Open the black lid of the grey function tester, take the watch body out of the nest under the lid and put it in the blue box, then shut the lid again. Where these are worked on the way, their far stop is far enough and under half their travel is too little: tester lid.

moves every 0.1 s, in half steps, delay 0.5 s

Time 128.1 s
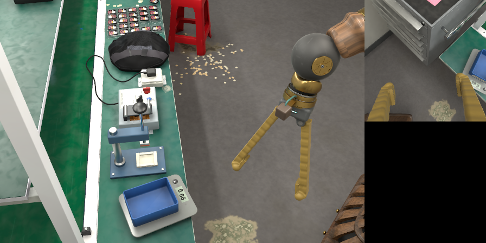C547 R549702389480594474414496551140

hold
R497502508
R492504518498502501500
R483510539497504503500
R473516560497508505500
R465522578495510507500
R460524588494512508460
R457524593494516511460
R457522593494518511460
R457524593494518511460
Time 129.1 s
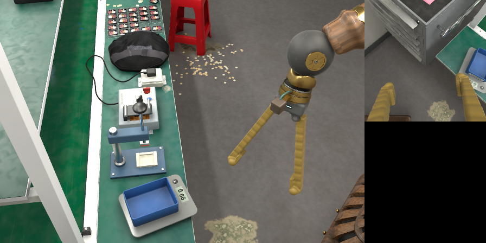C547 R546704397477593473416495554140

R457526593495520512460
R458524595493522514466
R458524595493522514500
R457524593493522514500
R457524593493522514500
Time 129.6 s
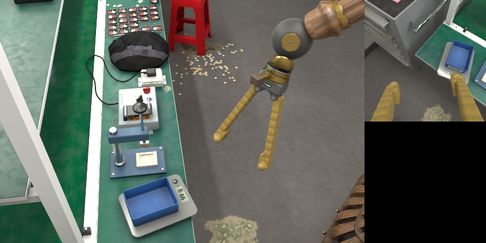C547 R535710420467589469424494564115

R457524593493522514500
R457524593492524512500
R457522593492524512500
R457524593493524514500
R457524593493524514500
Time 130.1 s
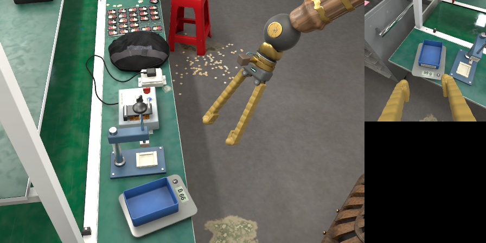C547 R522718449449581470440492580076

R457524593492522512500
R455524592494522511500
R454526593495522512500
R451526590495520512500
R449528587495520512500
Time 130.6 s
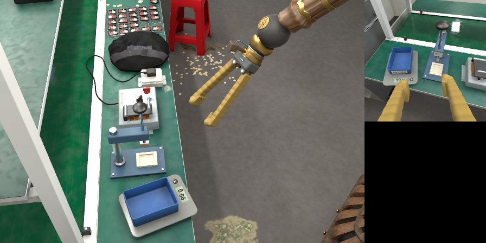C547 R510725476435572476459494591076

R443534581494518511500
R438536575495516510500
R436538564496514511500
R434540549498514510500
R447534533498510507500
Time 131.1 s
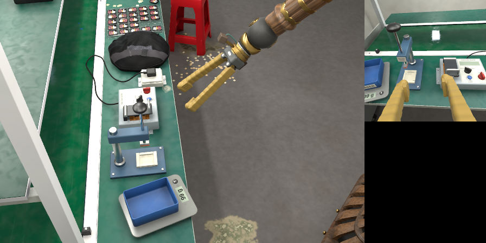C547 R498732501424563484477497597076

R462522517
R480510507
R493502501501502502500
R499500498
hold
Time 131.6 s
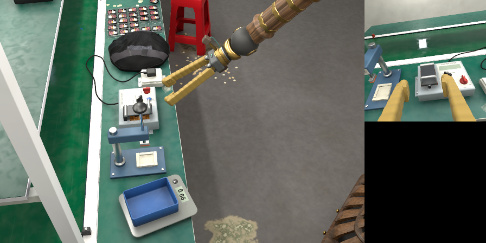C547 R482743517419558490488500599076

hold
R496504498
R487510498
R472522495
R458534491500500500471
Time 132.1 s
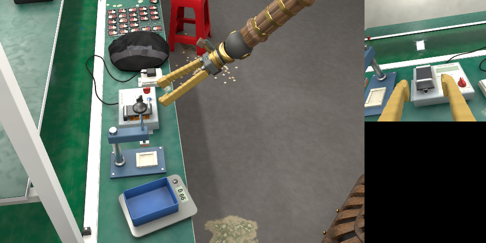C547 R478745518418556492490500599076

R451538489
R453538488
R462528490500498503500
R476520497
R487508501
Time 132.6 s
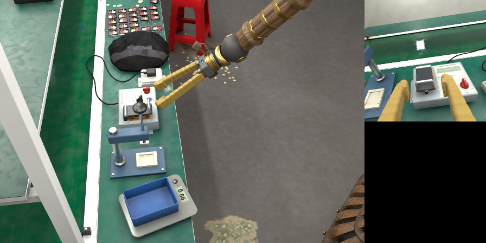C547 R473750517418557492490500599076

hold
hold
R496490495500500497500
R492478497500500494500
R483460496500500494490
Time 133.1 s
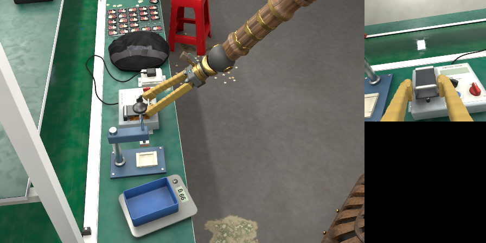C547 R464757516418556491489500599055

R475450495501500492500
R461446492502500490500
R450446491502500490500
R438456490502500490500
R434464488502500493500
